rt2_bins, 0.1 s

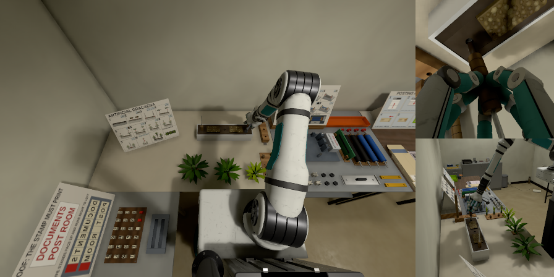R 708 -112 178, 48 0 -87, 87 0 48, 19, tips 0 -16 146, 15 -5 146, 11 15 147, -11 15 147, -15 -4 147. Base. Head 0 57. Camera 13 186 1049, 54 0 -84, 0 -100 0

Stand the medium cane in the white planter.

0 128 128 126 128 128 128 248 128 128 128 128 128 128 128 128 128 128 128 128 128 128 128 128 128 128 128 128
